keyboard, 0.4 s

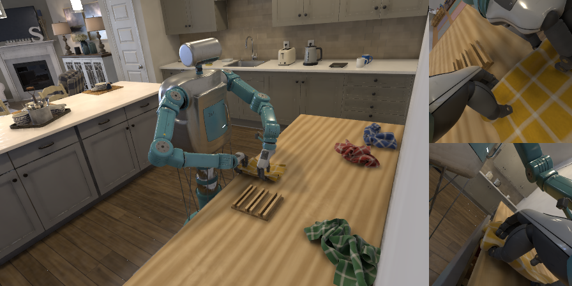R 62 732 1215, 23 91 33, 53 -41 74, 33, tips 15 23 124, 21 71 125, 4 71 125. L 173 732 1139, 17 95 24, 55 -30 78, 34, tips 15 -22 124, 21 -71 125, 4 -71 125. Base. Camera 1616, -5 43 90, 99 11 0

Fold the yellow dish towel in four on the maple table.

R> r3 s1 z2 L> r2 s1 x1
